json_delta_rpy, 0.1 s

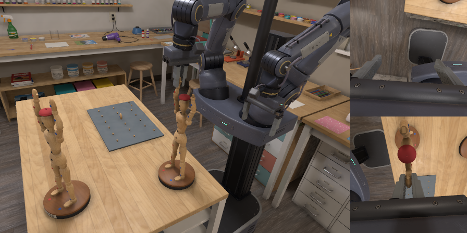R 463 66 393, 0 -5 -100, 100 -8 1, 12. L 240 256 265, 0 0 -100, 0 -100 0, 110. Base. Camera 919 642 707, -53 -67 -52, -81 58 7

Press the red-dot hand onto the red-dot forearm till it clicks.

{"right": {"position": {"x": -0.6, "y": -0.5, "z": -3.0}, "grip": 0.00}, "left": {"position": {"x": -0.6, "y": -0.2, "z": 0.2}}}
